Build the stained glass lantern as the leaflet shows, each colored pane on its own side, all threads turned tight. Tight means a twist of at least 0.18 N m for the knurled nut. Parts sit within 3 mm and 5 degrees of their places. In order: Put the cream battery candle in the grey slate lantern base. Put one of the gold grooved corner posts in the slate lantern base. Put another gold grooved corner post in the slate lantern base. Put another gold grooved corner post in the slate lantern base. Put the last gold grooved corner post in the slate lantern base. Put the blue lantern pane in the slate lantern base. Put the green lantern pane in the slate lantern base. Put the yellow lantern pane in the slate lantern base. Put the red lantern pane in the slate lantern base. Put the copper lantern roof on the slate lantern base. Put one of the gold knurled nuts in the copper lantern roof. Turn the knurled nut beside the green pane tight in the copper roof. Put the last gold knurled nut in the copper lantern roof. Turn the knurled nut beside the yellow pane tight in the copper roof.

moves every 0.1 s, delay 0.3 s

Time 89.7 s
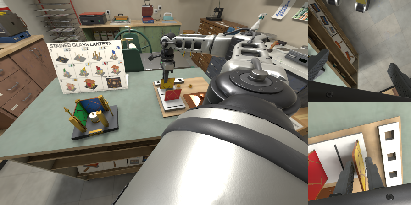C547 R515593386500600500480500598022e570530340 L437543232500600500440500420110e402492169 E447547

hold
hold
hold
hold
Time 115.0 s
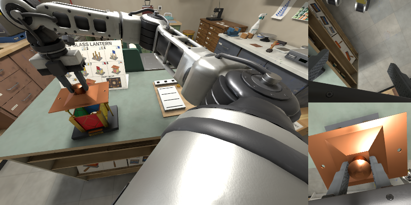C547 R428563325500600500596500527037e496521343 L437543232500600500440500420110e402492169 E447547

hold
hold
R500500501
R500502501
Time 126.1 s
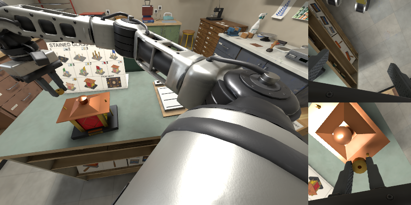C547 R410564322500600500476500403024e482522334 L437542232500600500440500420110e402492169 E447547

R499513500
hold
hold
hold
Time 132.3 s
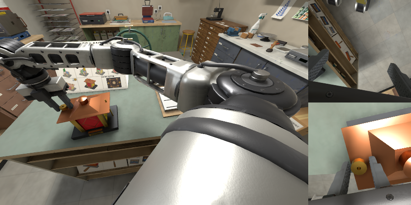C547 R407581320500600500592500539035e478533330 L437543232500600500440500420110e402492169 E447547

R500500500499445500500
R500500500500445500500
R500500500500445500500
R500500500500445500500
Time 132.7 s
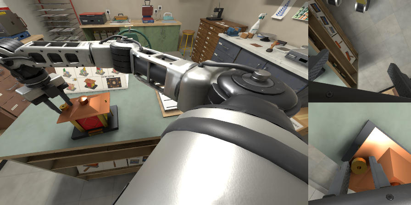C547 R406581320500600500534500594035e478533331 L437543232500600500440500420110e402492169 E447547

R500500500500445500500
R500500500500445500500
R500500500500445500500
R500500500499445500500
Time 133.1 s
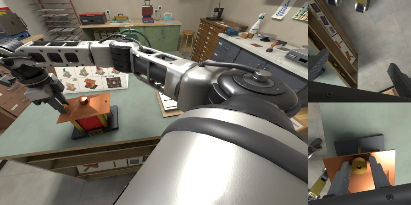C547 R406581320500600500455500589035e478532331 L437543232500600500440500420110e402492169 E447547

R500500500499445500500
R500500500500445500500
R500500500500445500500
R500500500500445500500
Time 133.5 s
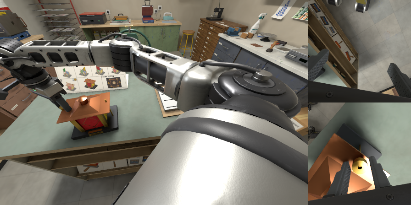C547 R406581320500600500402500519035e478531331 L437543232500600500440500420110e402492169 E447547

R500500500500445500500
R500500500500445500500
R500500500500447500500
R500500500500457500500
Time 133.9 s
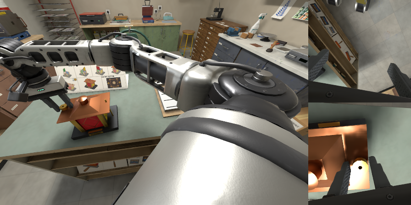C547 R406581320500600500413500450035e478531331 L437543232500600500440500420110e402492169 E447547

R500500500500470500500
R500500500500484500500
hold
hold
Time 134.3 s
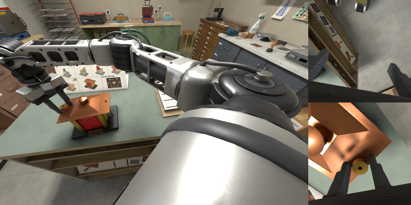C547 R406581320500600500470500405035e478530331 L437543232500600500440500420110e402492169 E447547

R500499500500501500465
hold
hold
hold
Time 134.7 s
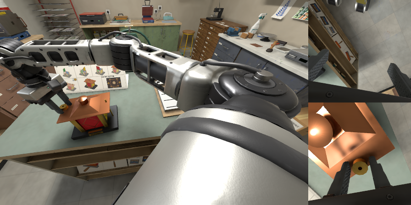C547 R406581320500600500484500401035e478530331 L437543232500600500440500420110e402492169 E447547

hold
hold
R500500501500516500500
R500500501500533500500
R500500501500546499500
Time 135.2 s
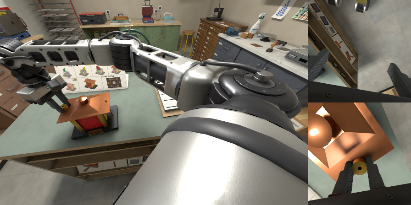C547 R406581320500600500483500401024e478530331 L437543232500600500440500420110e402492169 E447547

R500500501500553499500
R500500501501557500500
R500500501501557500500
R500500501500557500500
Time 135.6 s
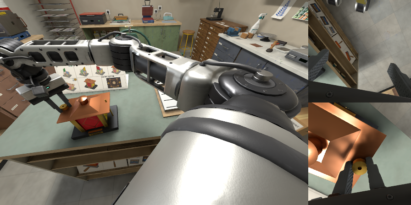C547 R406581320500600500437500422024e478531331 L437543232500600500440500420110e402492169 E447547

R500500501500557500500
R501500501500557499500
R501500501500557499500
R501500501500557500500
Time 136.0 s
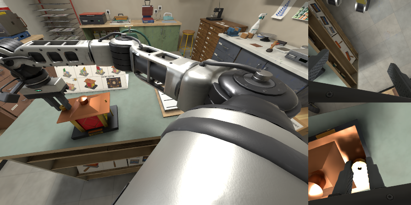C547 R406581320500600500400500504024e478531331 L437543232500600500440500420110e402492169 E447547

R501500501500557499500
R501500501500557499500e500504499
R501500501500557500500
R502499501500557500500
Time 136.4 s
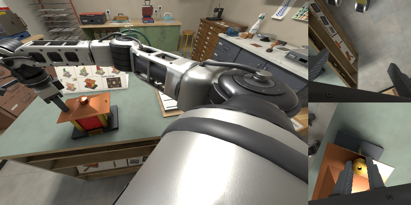C547 R406581320500600500436500577024e478531331 L437543232500600500440500420110e402492169 E447547

R502499501500557499500
R502499501500557499500
R502499500500557500500
R502499500500557500500
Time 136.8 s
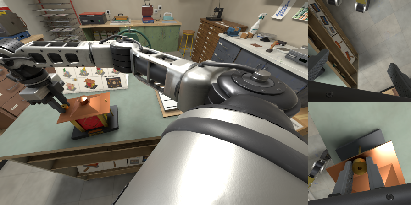C547 R406581320499600500504500600024e478532331 L437543232500600500440500420110e402492169 E447547

R502499500500557499500
R501499500500557499500
R501499500500557500500
R501499500500557500500
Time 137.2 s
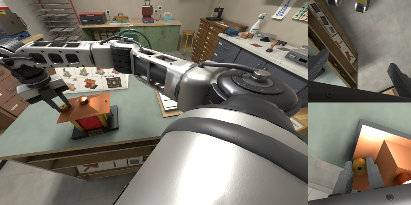C547 R406581320500600500577500564024e478533331 L437543232500600500440500420110e402492168 E447547

R501499500500556499500
R501499500500556500500
R501499500500555500500
R501499500500544499500
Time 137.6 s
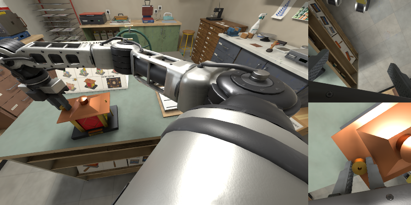C547 R406581320500600500597500476024e478534330 L437543232500600500440500420110e402492169 E447547

R500499500500531500511
R500499500500516500500
hold
hold
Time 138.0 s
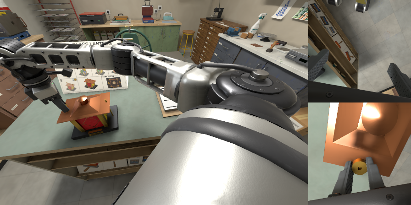C547 R406581320500600500562500422036e478535330 L437543232500600500440500420110e402492169 E447547

R500500499500497500500
R500500500500484500500
R500500500500468500500
R500500500500455500500
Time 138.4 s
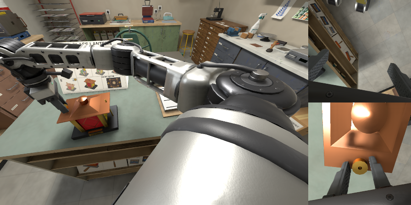C547 R406581320500600500559500419035e478535330 L437543232500600500440500420110e402492169 E447547

R500500500500447500500
R500500500500444500500
R500500500500444500500
R500500500500444500500
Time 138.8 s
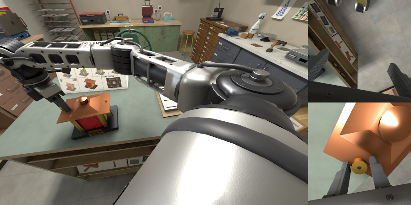C547 R406581320500600500591500459035e478534330 L437543232500600500440500420110e402492169 E447547

R500500500500443500500
R500500500500443500500
R500500500500444500500
R500500500500444500500
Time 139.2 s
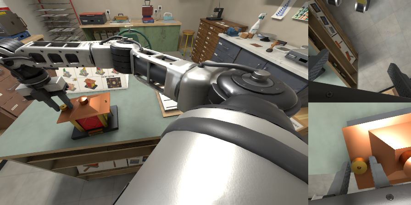C547 R406581320500600500587500549035e478533330 L437543232500600500440500420110e402492169 E447547

R500500500500443500500
R500500500500443500500
R500500500500444500500
R500500500500444500500
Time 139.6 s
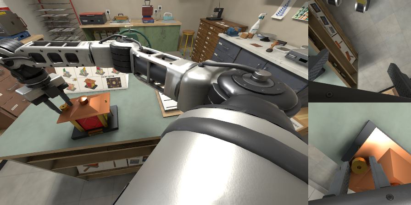C547 R406581320500600500532500595035e478532331 L437543232500600500440500420110e402492169 E447547

R500500500500443500500
R500500500500443500500
R500500500499444500500
R500500500499444500500
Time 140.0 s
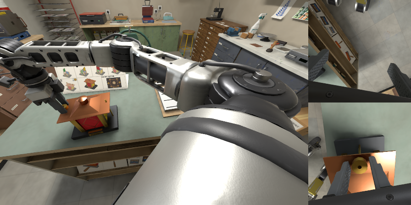C547 R406581320500600500451500587035e478532331 L437543232500600500440500420110e402492169 E447547

R500500500500443500500
R500500500500443500500
R500500500500444500500
R500500500500444500500
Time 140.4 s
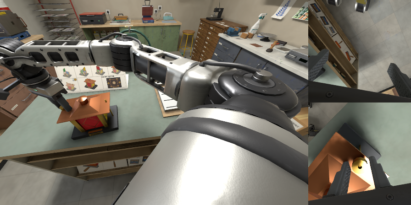C547 R406581320500600500403500522035e478531331 L437543232500600500440500420110e402492169 E447547

R500500500500443500500
R500500500500443500500
R500500500500446500500
R500500500500456500500
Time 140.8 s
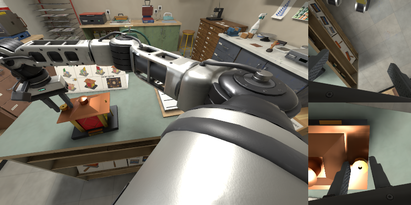C547 R406581320500600500425500434035e478531331 L437543232500600500440500420110e402492169 E447547

R500500500500469500500
R500500500500484500500
hold
hold
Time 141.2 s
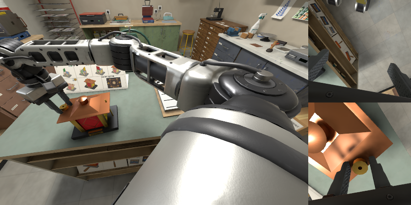C547 R406581320500600500476500403035e478530331 L437543232500600500440500420110e402492169 E447547

R500500500500500500465
hold
hold
hold
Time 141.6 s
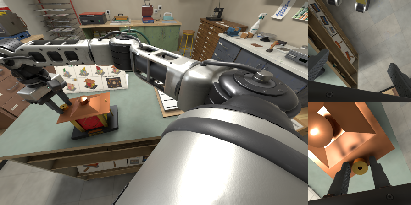C547 R406581320500600500484500401035e478530331 L437543232500600500440500420110e402492169 E447547

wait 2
R500500501500517500500
R500500501500534500500
R500500501501546500500
R500500501501553500500
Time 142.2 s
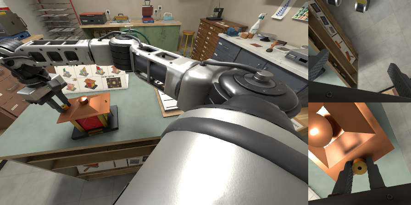C547 R406581320500600500476500403025e478530331 L437543232500600500440500420110e402492169 E447547

R500500501500556500500
R500500501500557500500
R500500501500557500500
R501499501500557500500
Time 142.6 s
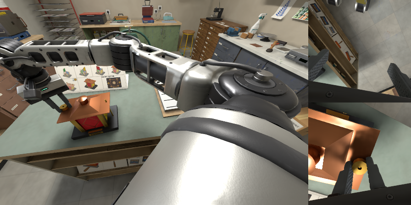C547 R406581320500600500423500437025e478530331 L437543232500600500440500420110e402492169 E447547

R501499501500557499500
R501499501500557499500e500505499
R501499501501557500500
R501499501501557500500
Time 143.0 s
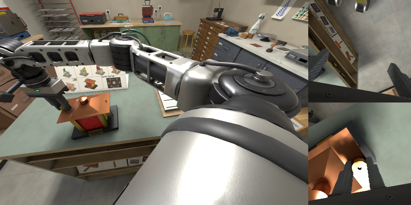C547 R406581320500600500401500515025e478531331 L437543232500600500440500420110e402492169 E447547

R501499500500557500500
R501499500500557500500
R501499500500556500500
R501499500500556500500
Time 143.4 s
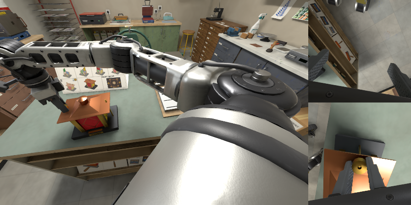C547 R406582320500600500445500584024e478533331 L437543232500600500440500420110e402492169 E447547

R501499500500557500500
R501499500500557499500
R501499500500557499500
R501499500500557500500
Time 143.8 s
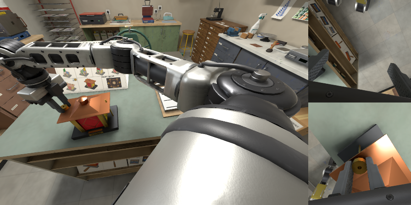C547 R406582320500600500525500597024e478533331 L437543232500600500440500420110e402492169 E447547

R501499500500557500500
R501499500500556499500
R501499500500556499500
R501499500500557499500
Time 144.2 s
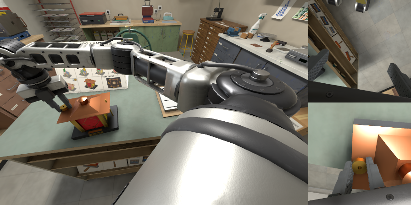C547 R406582320499600500589501546024e478534330 L437543232500600500440500420110e402492169 E447547

R501499500500557499500
R501499500500555499500
R501499500500544499500
R501499500500531499511
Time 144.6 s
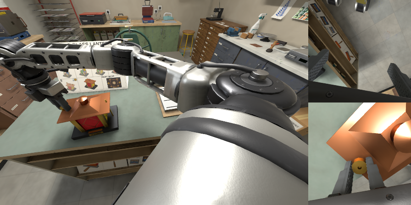C547 R406582320499600500594501465024e478535330 L437543232500600500440500420110e402492169 E447547

R501499500500516499500
R500499500500505500500
hold
R500500500500497500500
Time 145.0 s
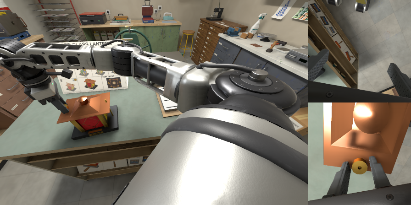C547 R406581320500600500559500419035e478535330 L437543232500600500440500420110e402492169 E447547

R500501500500484500500
R500501500500468500500
R500500500500455500500
R500500500500447500500
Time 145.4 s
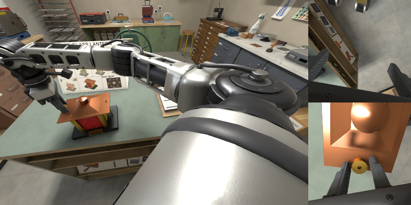C547 R406581320500600500561500421035e477535330 L437543232500600500440500420110e402492169 E447547

R500500500500444500500
R500500500500444500500
R500499500500444500500
R500499500500443500500
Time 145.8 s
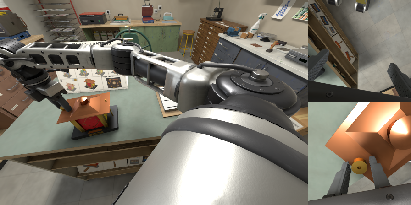C547 R406582320500600500597500478035e478534330 L437543232500600500440500420110e402492169 E447547

R500500500500443500500
R500501500500443500500
R500500500500444500500
R500500500500444500500
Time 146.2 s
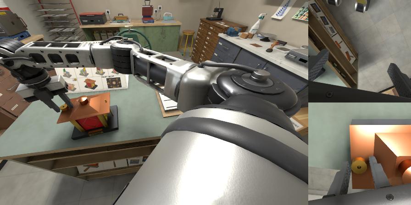C547 R406581320500600500582500557035e478533330 L437543232500600500440500420110e402492169 E447547

R500500500500443500500
R500500500500443500500
R500499500500444500500
R500500500500444500500
